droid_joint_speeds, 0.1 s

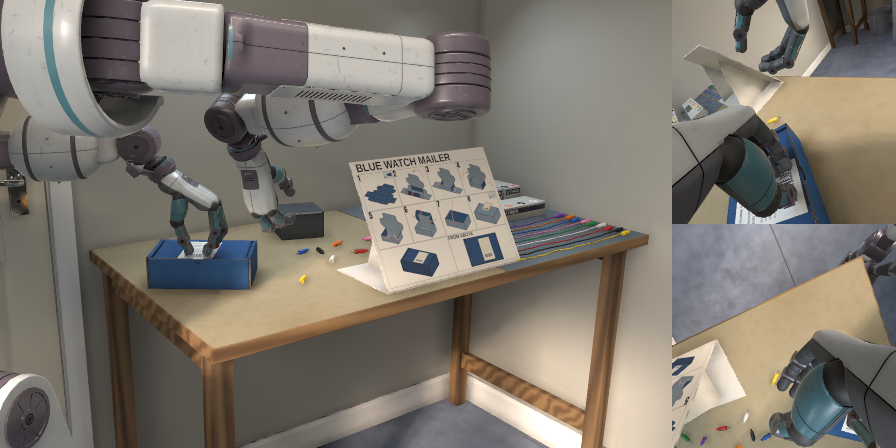R joints 94 61 -101 134 46 -81 -93, 576 -258 201, 89 -16 -43, -43 0 -90, 32, tips 21 32 153, 30 84 155, 6 84 154. L joints 69 36 -76 110 63 -56 -1, 570 -56 91, 0 0 -100, -33 94 0, 18, tips 21 -39 153, 30 -77 154, 6 -77 154. Torso joints 539. Base. Camera -807 -721 557, 93 24 -26, 25 -97 1

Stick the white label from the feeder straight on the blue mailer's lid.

[0.00, 0.00, 0.00, 0.00, 0.00, 0.00, 0.00, 0.73, 0.000, 0.000, 0.000, 0.000, 0.000, 0.000, 0.000, 0.000, 0.000, 0.00, 0.00, 0.00, 0.00, 0.00, 0.00, 0.00, 0.85, 0.000, 0.000, 0.000, 0.000, 0.000, 0.000, 0.000, 0.000, 0.000, 0.000, 0.000, 0.000, 0.00]
